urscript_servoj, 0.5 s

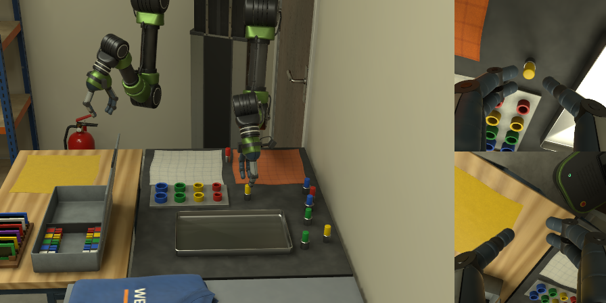R joints -3 6 140 -22 -109 -161, 440 -242 988, 0 0 -100, -86 51 0, 40, tips 0 -29 145, 12 28 146, -12 28 146. L joints 13 13 113 -14 -91 -161, 538 348 902, -4 -3 -100, 80 59 -5, 31, tips 0 25 145, 12 -23 147, -12 -23 147. Torso joints 577. Base. Camera 2124 862 1868, -83 -31 -46, -36 93 2
servoj([-0.0468, 0.0981, 2.4504, -0.3805, -1.9093, -2.8115]) # right
rq_move(174) # right
set_thumb([0.000, -0.029, 0.145]) # right
set_index([0.012, 0.028, 0.146]) # right
set_middle([-0.012, 0.028, 0.146]) # right
servoj([0.2197, 0.2187, 1.9738, -0.2476, -1.5874, -2.8070]) # left
rq_move(193) # left
set_thumb([0.000, 0.025, 0.145]) # left
set_index([0.012, -0.023, 0.147]) # left
set_middle([-0.012, -0.023, 0.147]) # left
set_torso([0.577])
set_base([0.000, 0.000, 0.0000])

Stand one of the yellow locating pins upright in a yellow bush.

rq_move(175) # right
set_thumb([0.000, -0.029, 0.146]) # right
servoj([0.2209, 0.1800, 1.9258, -0.2528, -1.5005, -2.7782]) # left
rq_move(220) # left
set_thumb([0.000, 0.018, 0.145]) # left
set_index([0.012, -0.016, 0.147]) # left
set_middle([-0.012, -0.016, 0.147]) # left
set_base([0.000, 0.000, -0.0001])
